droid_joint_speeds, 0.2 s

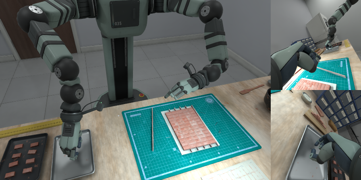R joints 101 34 54 74 45 17 -30, 645 -294 17, 1 -1 -100, 94 -34 2, 6, tips 14 26 90, 15 52 92, 5 36 62, -8 34 55. L joints 100 21 13 68 -69 -16 -36, 566 55 110, -6 -74 -67, -52 60 -61, 0, tips 18 -38 67, 15 -40 104, 5 -37 63, -9 -34 56. Torso joints 632. Camera 965 -196 544, -71 22 -66, 28 96 2

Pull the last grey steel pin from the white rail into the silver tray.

[0.27, 0.28, -0.07, 0.69, -0.07, 0.65, 0.17, 0.93, 0.000, 0.000, 0.000, 0.000, 0.000, 0.000, 0.000, 0.000, 0.000, 0.000, 0.000, 0.000, 0.00, 0.00, 0.00, 0.01, 0.00, 0.00, 0.00, 1.00, 0.000, 0.000, 0.000, 0.000, 0.000, 0.000, 0.000, 0.000, 0.000, 0.000, 0.000, 0.000, 0.000]
